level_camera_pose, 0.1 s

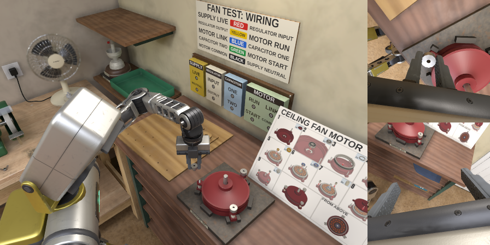R -59 569 248, 53 59 61, 85 -42 -33, 110. L -10 710 686, 0 100 0, 100 0 -4, 23. Base. Camera 831, -4 60 80, 100 7 0
R485642312553559561585458467110 L497678422500600500600500496023 B500500500

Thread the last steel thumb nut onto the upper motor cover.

L501678414500600500600500505000
